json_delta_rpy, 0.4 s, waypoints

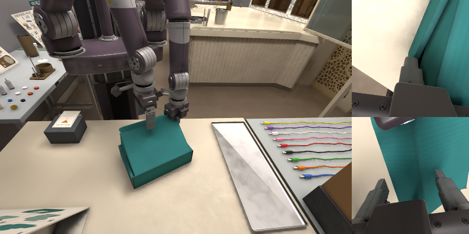R 396 -12 178, -1 -2 -100, 100 -2 -1, 80. L 403 120 88, 0 -1 -100, 16 -99 1, 0. Base. Camera 841 -179 581, -63 43 -64, 52 85 6

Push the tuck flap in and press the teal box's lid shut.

{"right": {"position": {"x": 39.5, "y": 0.3, "z": -38.4}, "rotation": {"roll": 0.6, "pitch": -0.2, "yaw": -0.1}}, "left": {"position": {"x": -0.1, "y": 0.2, "z": -7.3}, "rotation": {"roll": 0.4, "pitch": -0.1, "yaw": 0.2}}, "base": {"forward": 0.3, "left": -0.3, "turn_left": 0.1}}
